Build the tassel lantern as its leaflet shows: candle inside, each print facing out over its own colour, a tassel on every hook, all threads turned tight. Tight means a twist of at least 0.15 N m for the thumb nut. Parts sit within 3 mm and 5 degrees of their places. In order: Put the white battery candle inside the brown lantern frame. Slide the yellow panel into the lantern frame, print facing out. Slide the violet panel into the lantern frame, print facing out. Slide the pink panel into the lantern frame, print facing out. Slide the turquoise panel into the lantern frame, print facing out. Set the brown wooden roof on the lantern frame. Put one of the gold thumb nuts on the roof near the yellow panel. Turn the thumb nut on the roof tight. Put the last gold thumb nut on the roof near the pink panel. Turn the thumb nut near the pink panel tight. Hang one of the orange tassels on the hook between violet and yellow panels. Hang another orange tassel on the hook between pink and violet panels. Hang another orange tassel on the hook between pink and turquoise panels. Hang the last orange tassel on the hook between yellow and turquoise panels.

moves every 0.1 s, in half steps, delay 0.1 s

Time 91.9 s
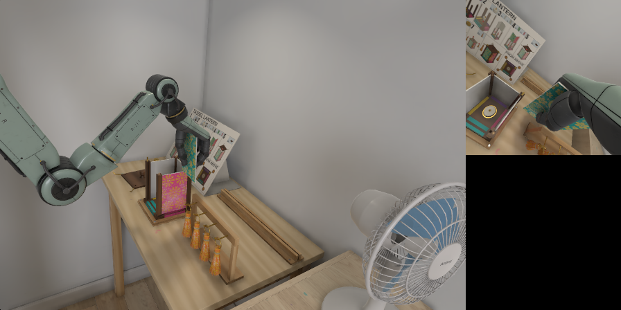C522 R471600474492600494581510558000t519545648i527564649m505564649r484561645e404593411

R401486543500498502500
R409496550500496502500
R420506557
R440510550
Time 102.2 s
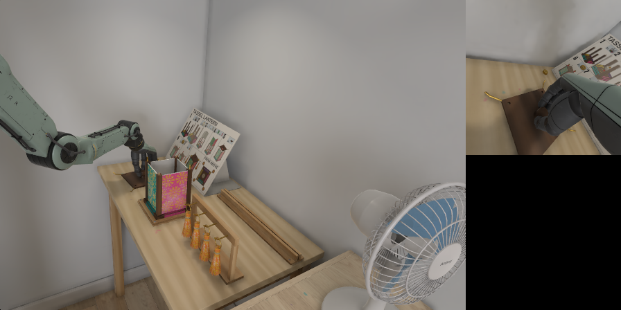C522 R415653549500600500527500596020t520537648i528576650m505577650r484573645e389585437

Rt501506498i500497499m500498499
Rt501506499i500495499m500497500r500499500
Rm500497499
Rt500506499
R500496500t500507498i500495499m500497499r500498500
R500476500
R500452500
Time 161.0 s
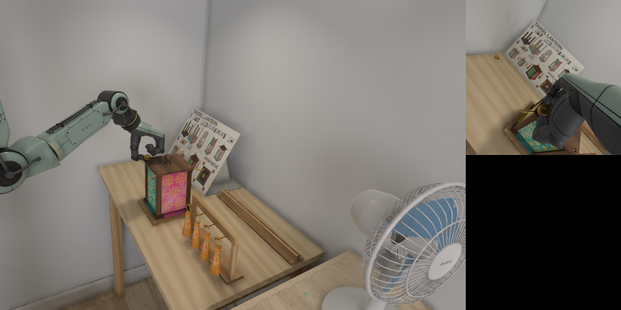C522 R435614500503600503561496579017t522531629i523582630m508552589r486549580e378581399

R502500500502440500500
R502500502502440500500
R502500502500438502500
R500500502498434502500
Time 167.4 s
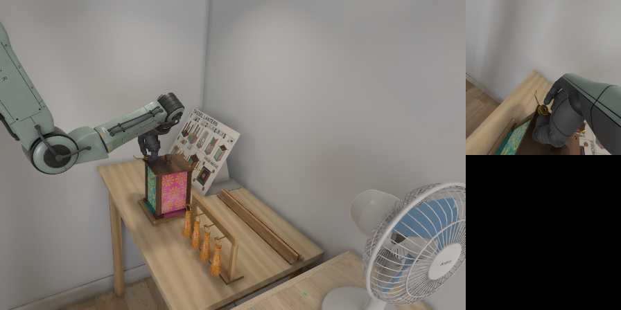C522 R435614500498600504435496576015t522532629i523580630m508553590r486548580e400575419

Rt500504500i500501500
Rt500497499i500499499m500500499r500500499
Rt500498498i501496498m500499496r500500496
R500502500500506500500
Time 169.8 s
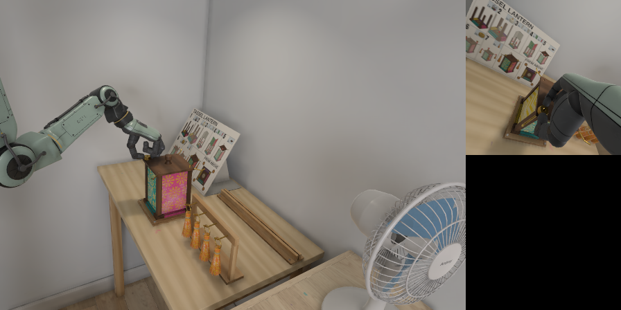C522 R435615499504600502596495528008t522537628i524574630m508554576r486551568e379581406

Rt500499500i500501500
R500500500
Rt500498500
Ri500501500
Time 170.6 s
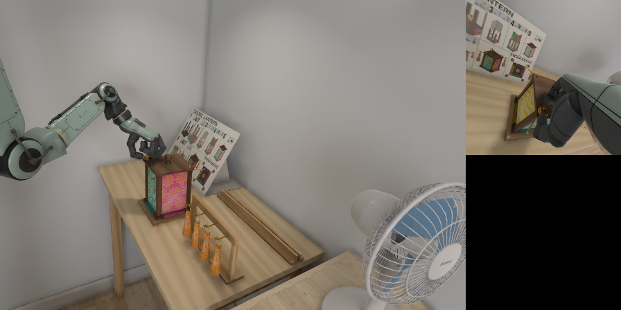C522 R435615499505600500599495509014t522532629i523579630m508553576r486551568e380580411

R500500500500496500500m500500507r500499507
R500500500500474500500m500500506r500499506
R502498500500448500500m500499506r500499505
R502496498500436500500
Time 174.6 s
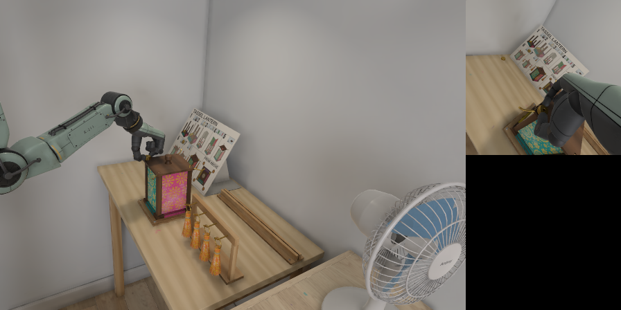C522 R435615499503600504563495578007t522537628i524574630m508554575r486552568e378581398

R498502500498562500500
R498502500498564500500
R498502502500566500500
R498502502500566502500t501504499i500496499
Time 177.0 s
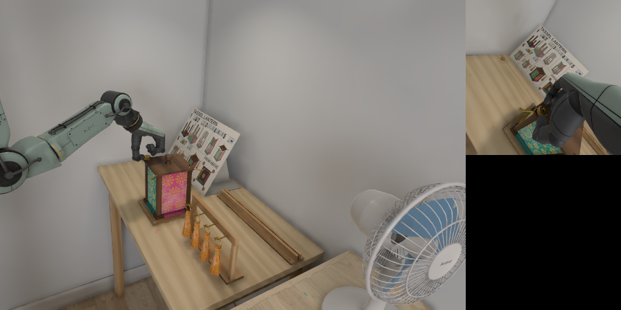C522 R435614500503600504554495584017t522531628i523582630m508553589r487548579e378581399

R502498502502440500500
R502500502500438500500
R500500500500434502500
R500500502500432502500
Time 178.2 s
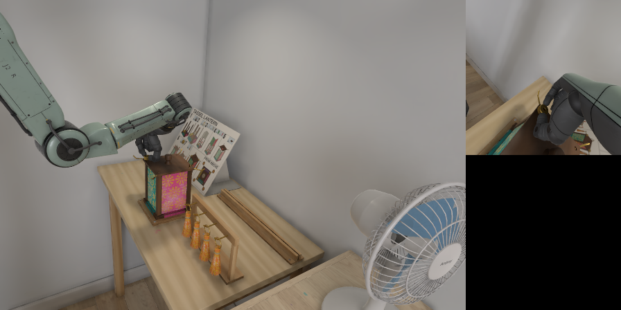C522 R435615501497600503424495565008t522537628i524576631m508553589r487548579e404573423

Rt501501498i501497497m500500496r500500496
R500502498500502500500t500503498
R502502500500524500500t501505499i501496499m500500496r500500497
R502500498500552500500t500504500m500500496r500500497
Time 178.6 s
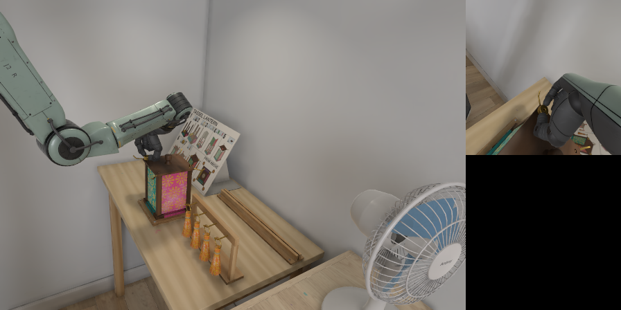C522 R435615501497600503423495564008t522537627i524575629m508553586r487548576e404573423

R501500496500566500500m500500496r500500497
R501502496500570500500t500504499i500496499m500500496r500501497
R500502498500570500500i500495499m500500496r500501497
R500502498500570498500t501504498r500501497
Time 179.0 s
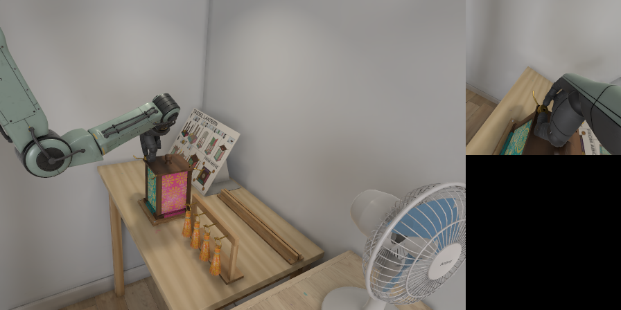C522 R435614500498600504458496591007t522538628i524575630m508553581r487549572e395577413

R500502498500568498500m500501497r500501497
R501502496500568500500
R501502496500566500500
R500502498500564498500m500501499r500502499
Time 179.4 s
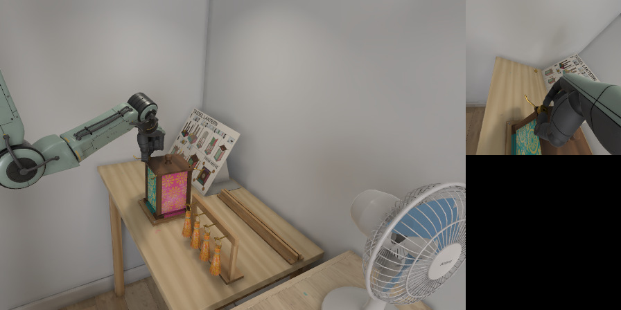C522 R435614500500600504509496600008t522538628i524575630m508554577r486550569e384580404

R498502498500562498500
R498502498500560498500
R498502498500558498500
R498502498500558498500
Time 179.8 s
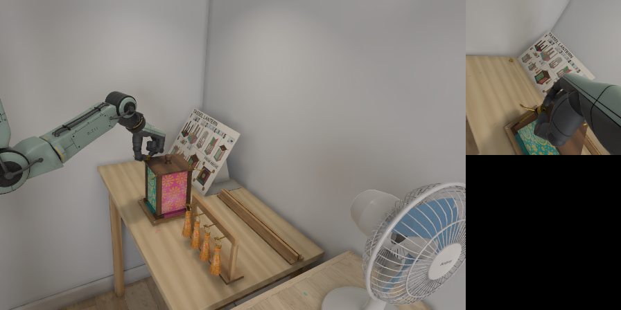C522 R435614500502600504553496585008t522537628i524575630m508555576r486552568e378581399

R498502498500558500500
R498502500500560500500
R498502500500564500500
R498502500498566500500
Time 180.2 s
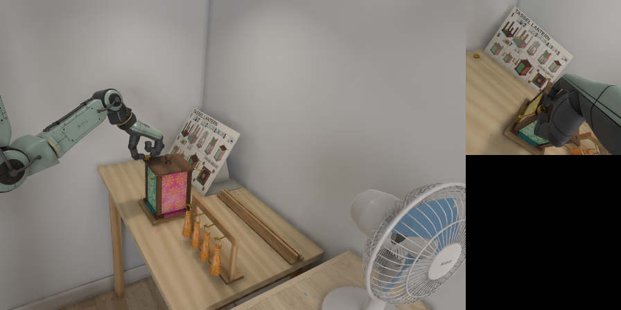C522 R435614499504600503585495553008t522537628i524575630m508555576r486552568e378581401

R498502500498568500500
R500502500500548500500t500502499i500498499
R500502500500520500500t500499500i500501500
hold
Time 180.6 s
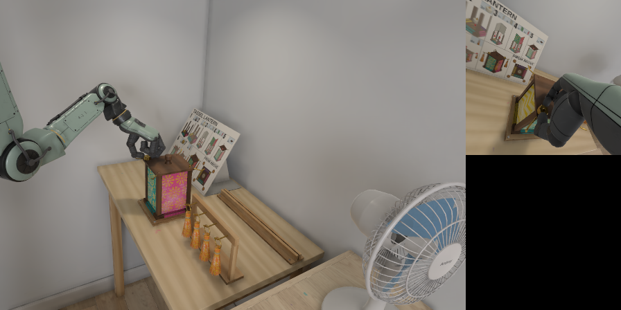C522 R435615499505600501599495511008t522537628i524575630m508555576r486552568e380580410

Rt500499500i500501500
Rt500499500i500501500
Rt500498500i500502500
Rt500494502i499506500m500499502r500499502
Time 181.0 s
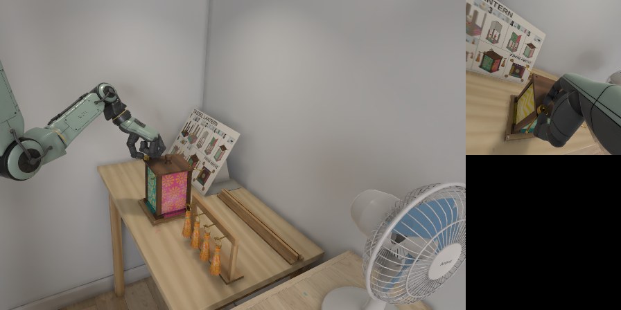C522 R435615499505600501599495509010t522536628i524576630m508555576r486552568e380580411

Rt500493502m500499506r500498506
Rt500497500m500500507r500497508
Rm500500507r500498508
R500498500500478500500m500500506r500499506
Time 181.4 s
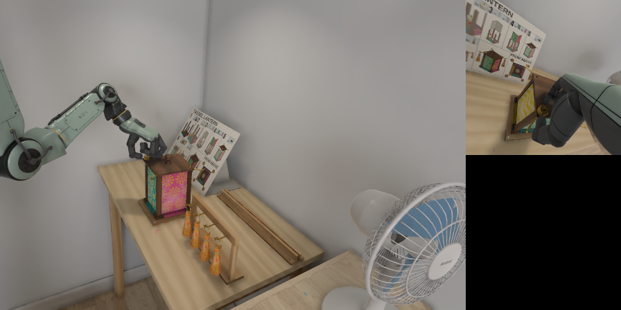C522 R435615499505600501599495509019t522529629i523582630m508554581r487550573e380580411

R502498500500450502500t500501500m500499506
R502496500500436500500r500500502
R502496498500434500500
R502498500502436500500
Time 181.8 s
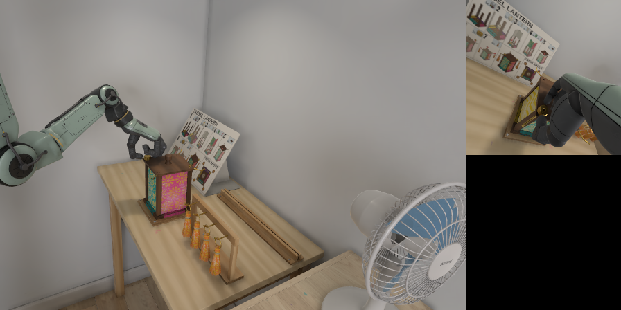C522 R435614499504600501592496538018t522531628i523582630m508553589r487549579e379581404

R502498502502438500500
R502498502502440500500
R502498502502440500500
R502500500502440500500
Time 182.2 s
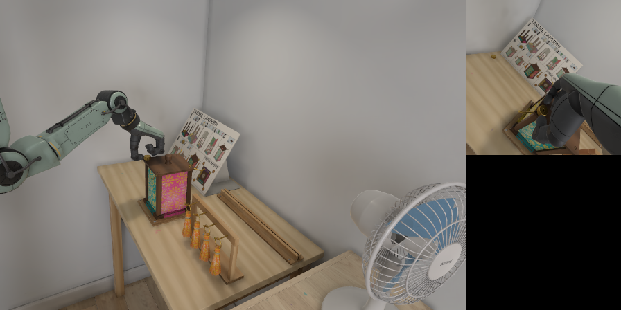C522 R435614500503600503564496576017t522531629i523582630m508553589r487549579e378581399

R502500500500440500500
R502500500500440500500m500500501
R502500502500438500500
R500500502500434500500
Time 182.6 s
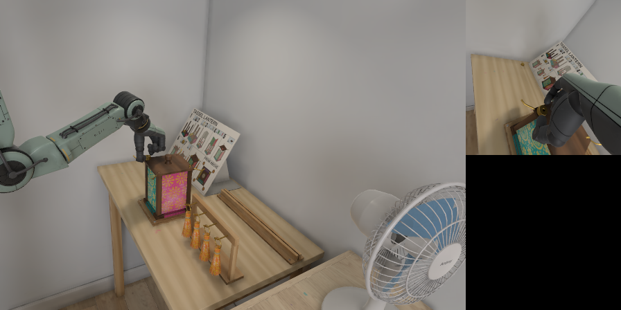C522 R435614500502600504524496597017t522531629i523582630m508553589r487549579e381581401

R502500502500432502500
R502500502500432502500
R500500502500432502500
R500502502498432500500
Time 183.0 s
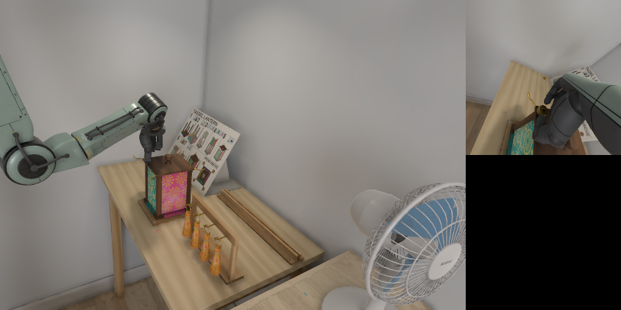C522 R435614500499600505474495596017t522531629i523582630m508553590r487549579e391579410

R500504502498432500500t500504500i500496500
R500504502498432502500t500507500i501493500
R500502500498452502500t500510500i501490501
R500500500498480500500t500499500i500501500
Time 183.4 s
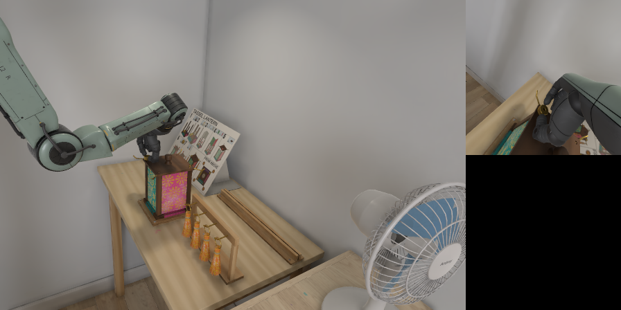C522 R435615501497600504429496570012t522534629i523579630m508553590r487549579e402574421

R498500500500496500500t500499499i500500499m500500498r500500498
Rt501502498i501497497m500499496r500500496
Rt501505498i501495498
Rt500504499m500500496r500500497
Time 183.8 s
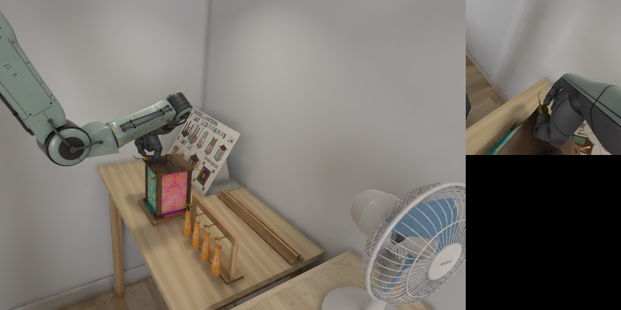C522 R435615501497600503423496564009t522536628i524577630m508553588r487549578e404573423

R502500498498522500500t500501500i500499500m500500496r500500497
R500500498500550500500m500500496r500500497
R501500496500564500500m500500496r500501497
R501500496500568500500t500502499i500498500
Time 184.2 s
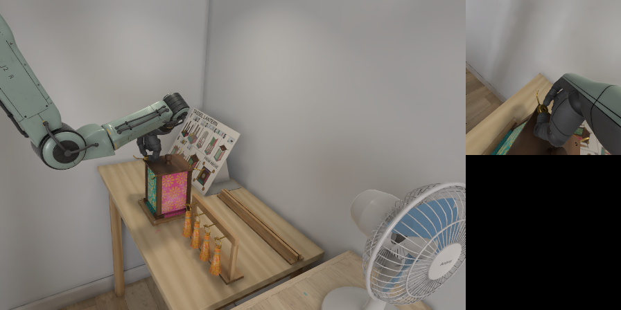C522 R435615501497600503436496576008t522537628i524575629m508552583r487549573e400575419

R500502498500570500500m500501497r500501498
R500502498502570498500t500503499i500497499m500501497r500501497
R500502498502568498500i501496499m500501497
R500502498500568498500t501504499r500501498
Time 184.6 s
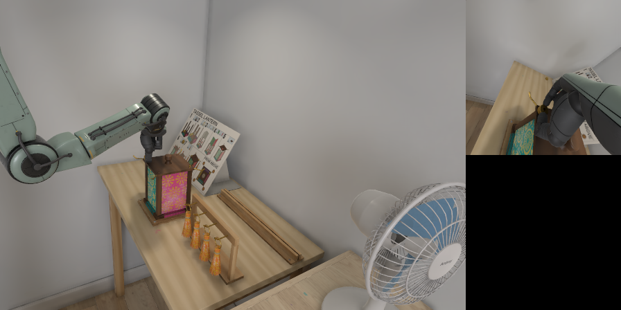C522 R435615500499600504483496598008t522537628i524575630m508553579r487550570e389579408

R500502498500566498500m500501498r500501498
R498502498500562500500t501505499i501495499
R498502498500560500500i500495499
R498502498500558500500
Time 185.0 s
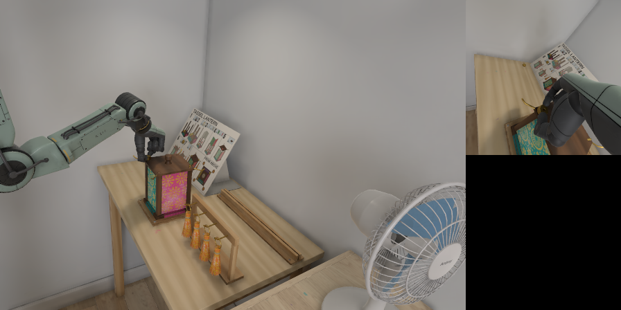C522 R435615500501600504532496595008t522538628i524575630m508554576r486551568e380581401

R498502498500556498500
R498502500500558498500
R498502500500560500500
R498502500500562502500
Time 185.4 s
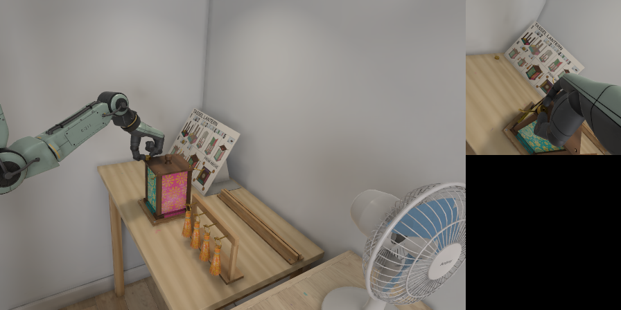C522 R435615499504600504569495572008t523538628i524575630m508554576r486551567e378581398

R500504500498564500500
R500504500498566500500
R498502500500566500500
R498502500500550500500t500502499i500498499
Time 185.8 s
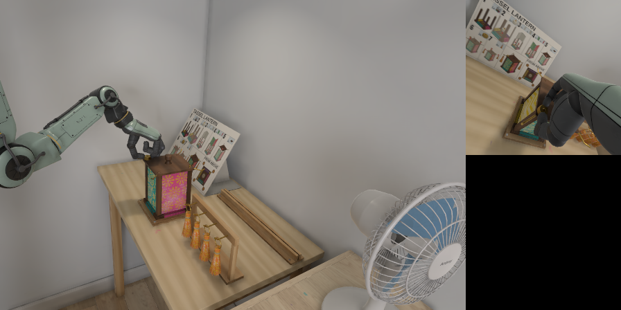C522 R435615499505600502595495531008t523537628i524574630m508554576r486551567e379581405

R500502500498522502500t500499500i500500499
Ri500501500
Rt500499500
R500502500500500500500t500499500i500501500
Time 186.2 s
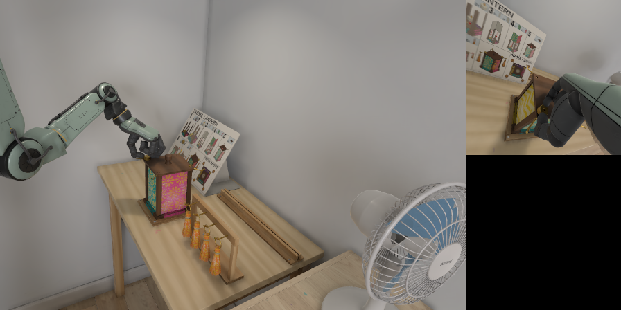C522 R435615499505600501599495509009t522536628i524575630m508554576r486551567e380580411

Rt500498500i500502500
Rt500494502i499507500m500500501r500499501
Rt500493502m500499506r500498506
Rt500496500i499504500m500498509r500497508
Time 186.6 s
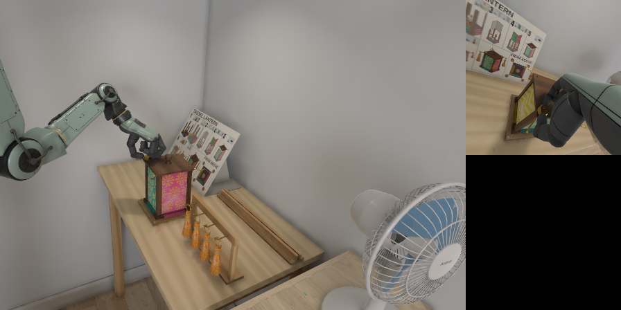C522 R435615499505600501599495509013t522534629i524578630m508554576r486551568e380580411

Rt500500499m500498509r500498508
R500498500500482500500m500500507r500499506
R502498500500454500500m500500505r500500504
R502496498500438500500
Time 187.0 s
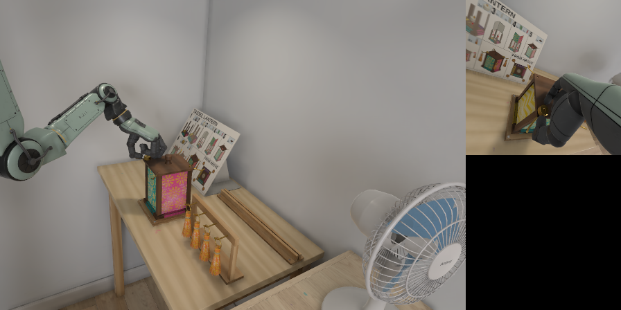C522 R434615499505600500599495515018t522530629i523582630m508552586r487548577e379580410

R502496498500434500500
R502496500502434500500r500500501
R502498502502438500500
R502500502502440500500
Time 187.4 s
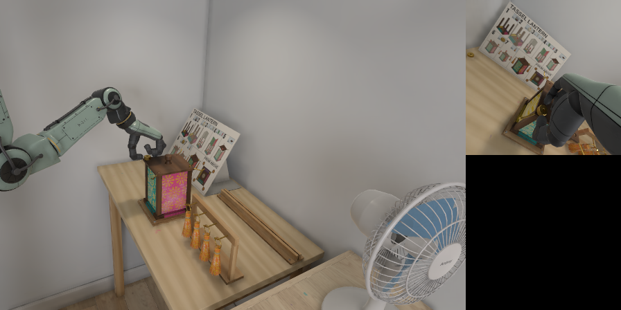C522 R435614499504600502581496559017t522531629i523582630m508552589r487548579e378581401

R502500502502440500500
R502498500502440500500
R502498500500440500500
R502500500500440500500
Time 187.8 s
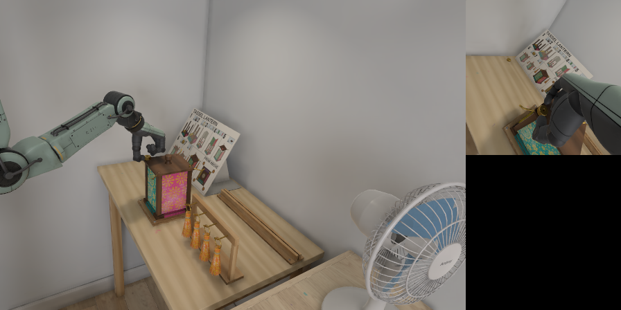C522 R435614500502600504546496589017t522531629i523582630m508552589r487548580e379581399

R502500502500438500500
R502500502500436502500
R502502502500432502500
R502502502500430500500
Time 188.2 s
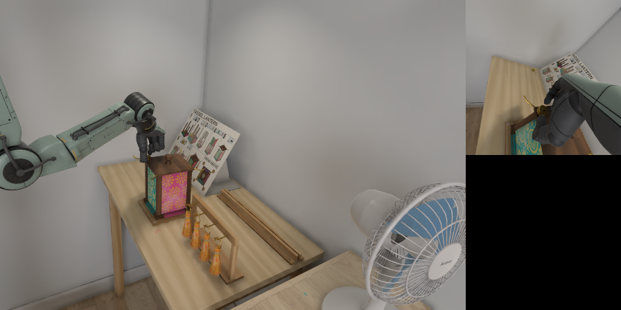C522 R435614500501600504501496600017t522531629i523582630m508552589r487548580e385580405

R500502502500432500500t500504500i500497500
R500504502498432502500t500507500i501493500
R500504500498450502500t500510500i501490501
R500500500498478502500t500499500i500499500
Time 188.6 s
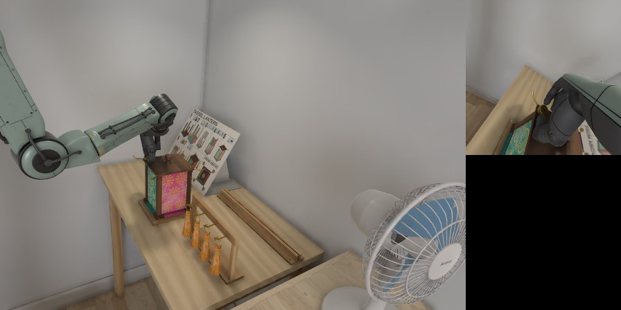C522 R435615500498600504451495587013t522534629i523579630m508552589r487548580e396577415

Rt500500499i500500499m500500498r500500498
R498502500500500500500t501502498i501497497m500499496r500500496
hold
R500500500t501505498i501495498m500500496r500500496
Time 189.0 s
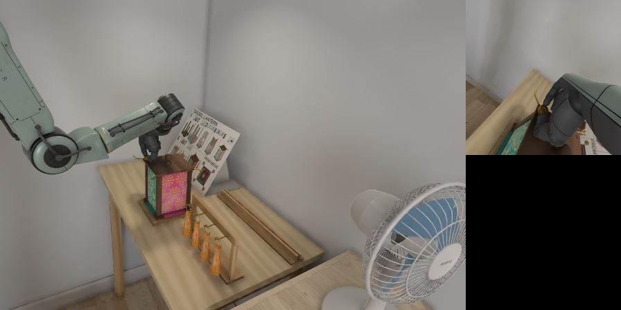C522 R435615501498600504442496582009t522537628i524576630m508552587r487548578e399576417

R502500500500518500500m500500496r500500497
R500500498500546500500m500500496r500500497
R499500496500564500500i500496499m500500496r500501497
R499500496500568500500m500500496r500501497
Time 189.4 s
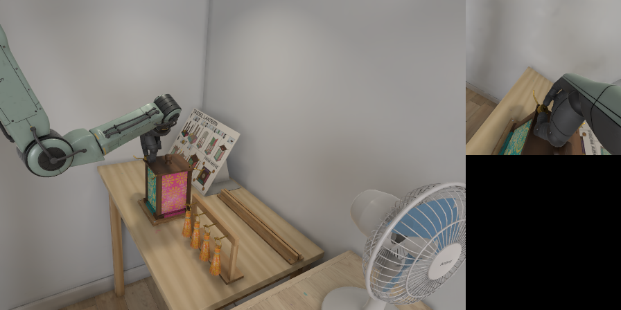C522 R435615501498600504456496590007t523538628i524575629m508552582r487548573e395577413

R501500496500570498500m500500496r500501497
R500500498500570498500i501495499m500501497r500501497
R500500498500566498500
R498500498500562498500
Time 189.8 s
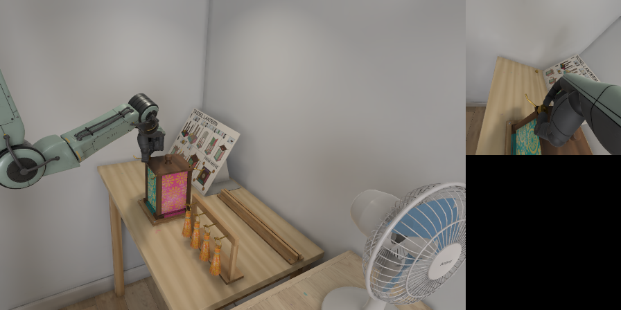C522 R435615500500600504507496600007t522538628i524575630m508552578r487550570e384580404

R498500498500560500500t500505498m500501499r500502499
R498502498500558500500
R498502498500558498500
R498500498500558498500
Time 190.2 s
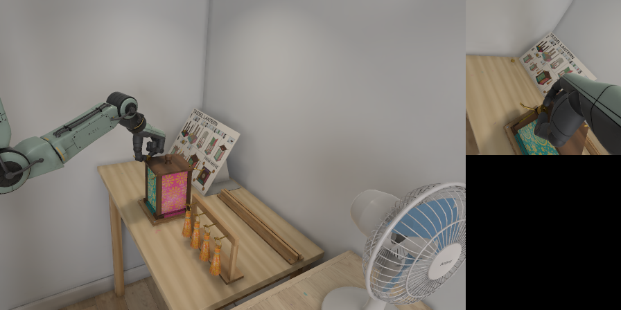C522 R435615500502600503551496586007t522538628i524575630m508554576r486552568e378581399

R498500498500560500500
R500502500500562500500
R500502500500564500500
R498500500500566500500
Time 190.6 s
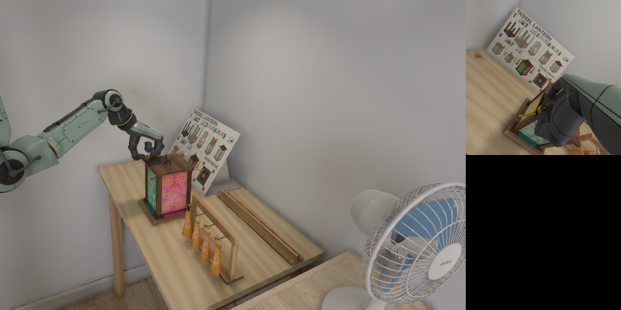C522 R435615499504600503584495555007t522538628i524574630m508554576r486552568e378581401

R498500500500566500500
R500500500498552500500t501503499i500497499
R500500500498526500500t500499500i500499500
Ri500501500
